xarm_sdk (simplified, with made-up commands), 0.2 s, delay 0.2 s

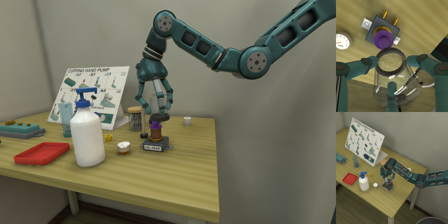R 569 190 150, -18 -2 -98, -97 -14 18, 55, tips 0 -35 152, 32 18 152, -31 18 152. Base. Camera 348 629 261, 38 -89 -24, -92 -39 -2
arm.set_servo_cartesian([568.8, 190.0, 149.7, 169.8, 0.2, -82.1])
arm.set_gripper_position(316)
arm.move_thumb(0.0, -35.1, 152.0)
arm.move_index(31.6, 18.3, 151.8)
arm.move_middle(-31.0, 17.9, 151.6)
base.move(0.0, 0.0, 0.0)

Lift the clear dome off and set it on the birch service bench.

arm.set_servo_cartesian([504.0, 239.0, 130.7, 170.0, 0.1, -74.2])
arm.set_gripper_position(232)
arm.move_thumb(0.0, -17.6, 146.3)
arm.move_index(9.8, 5.9, 143.1)
arm.move_middle(-10.1, 5.5, 143.2)
base.move(-0.2, 0.0, 0.0)
